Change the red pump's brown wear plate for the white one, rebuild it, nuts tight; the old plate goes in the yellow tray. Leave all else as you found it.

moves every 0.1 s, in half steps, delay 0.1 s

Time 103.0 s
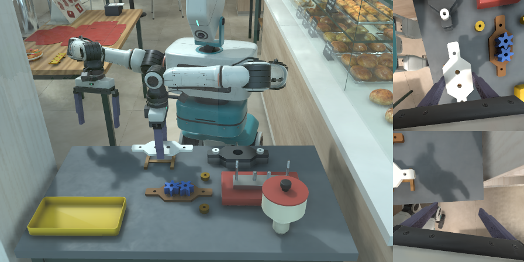C532 R402678554497599487403500523128e372631628 L463684522500600500496500400079e538615513

L594466449e591488485
L594466449e593492490
L594466451
L594466451
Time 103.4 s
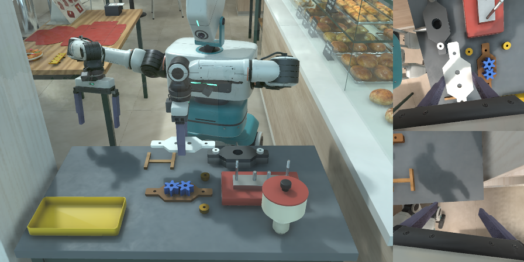C532 R402678554497599487403500523128e372631628 L483675511500600500496500400079e558611511

L594466451
L594466449
L594468449
L594470449e571504516
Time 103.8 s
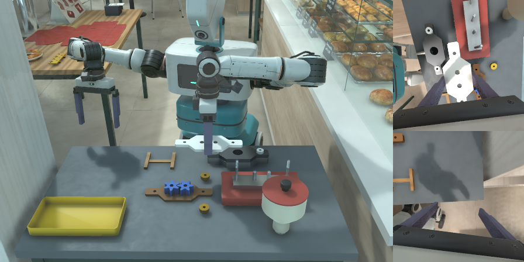C532 R402678554497599487403500523128e372631628 L503667501500600500496500400079e577612512

L596478448e568506520
L597488448e566514519
L594494449e559520517
L587496454e551516518
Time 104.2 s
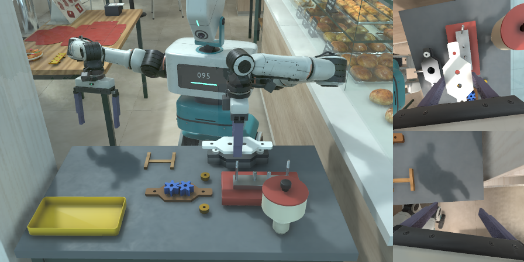C532 R402678554497599487403500523128e372631628 L524663489500600500496500400079e593614515

L566510465
L542522476
L521524487
L505518496
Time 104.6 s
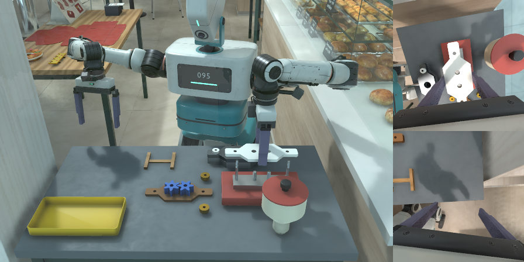C532 R402678554497599487403500523128e372631628 L539665482500600500496500400079e601618518

L498510501
hold
L500500500
hold
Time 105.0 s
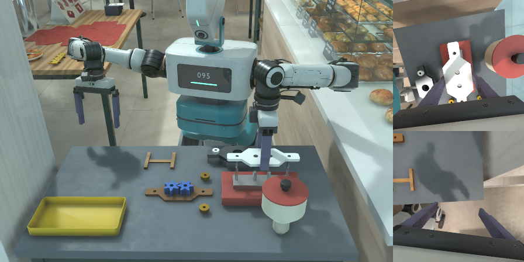C532 R402678554497599487403500523128e372631628 L540668481500600500496500400079e602619518

L500500500
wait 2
L500508500
L500518500
L500524500
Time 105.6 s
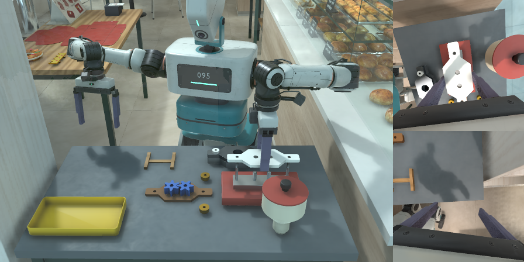C532 R402678554497599487403500523128e372631628 L540669481500600500496500400079e602620518

L500526500
L501524502
L500520500
L500516500
